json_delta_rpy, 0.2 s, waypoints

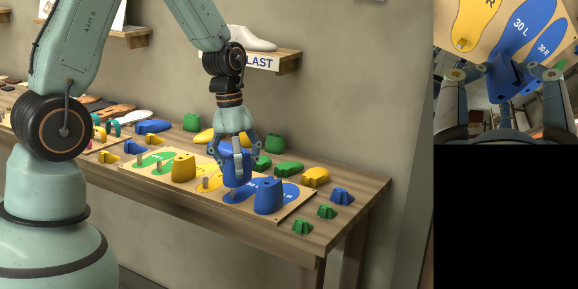R 333 -176 86, 1 -20 -98, 12 -97 20, 53, tips 0 -36 146, 28 15 145, -31 17 146. Base. Camera -596 -747 552, 77 53 -35, 57 -82 3

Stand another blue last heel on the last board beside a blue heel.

{"arm": {"position": {"x": 0.8, "y": -0.4, "z": -2.0}, "rotation": {"roll": 0.2, "pitch": 0.5, "yaw": 0.5}, "grip": 0.27, "thumb": {"thumb_x": 0.0, "thumb_y": 17.0, "thumb_z": -5.7}, "index": {"index_x": -12.0, "index_y": -8.0, "index_z": -4.0}, "middle": {"middle_x": 17.5, "middle_y": -13.2, "middle_z": -7.0}}, "base": {"forward": 0.2, "left": 0.0, "turn_left": 0.0}}
